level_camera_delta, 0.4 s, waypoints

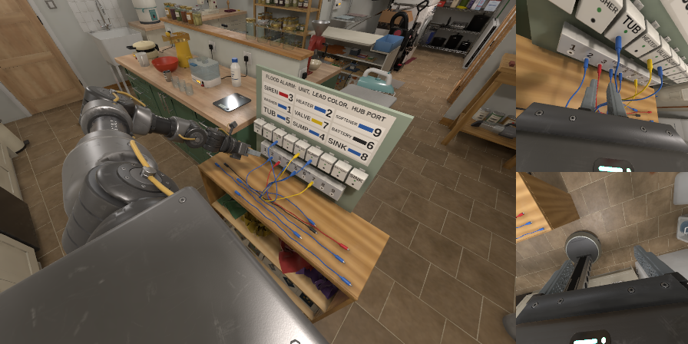R 510 303 -135, 0 100 0, 67 0 -74, 110. L -9 564 636, 76 58 29, 59 -42 -69, 19. Base. Head 48 47. Camera 745, 0 73 68, 100 0 0

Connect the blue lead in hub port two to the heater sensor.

R501500500 L562478418516532511488 B500500500 E499500
